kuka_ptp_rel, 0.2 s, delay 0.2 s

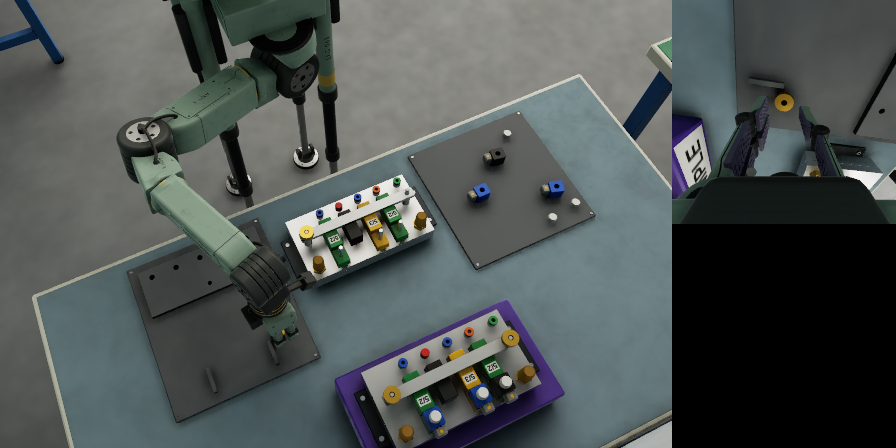R joints 70 102 -79 89 -77 101 -78, 719 -225 49, 0 0 -100, -99 -16 0, 39. Torso joints 573. Base. Camera 1079 -246 1149, -41 17 -90, 41 91 -2

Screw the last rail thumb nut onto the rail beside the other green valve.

PTP_REL {A1 -0.09, A2 -0.03, A3 -0.03, A4 -0.19, A5 0.12, A6 0.10, A7 0.01}
